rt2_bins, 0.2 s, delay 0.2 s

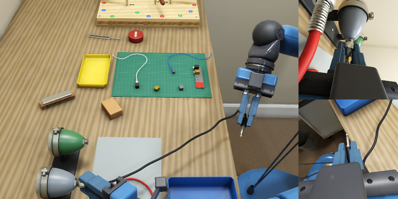R 333 -3 83, 30 70 -64, 92 -40 0, 11. L 705 151 72, 74 -66 -16, -1 -25 97, 18. Base. Camera 593 554 709, -3 -71 -70, -100 4 0

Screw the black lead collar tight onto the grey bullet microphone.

0 128 128 128 128 128 128 255 128 128 127 198 125 128 233 128 128 128
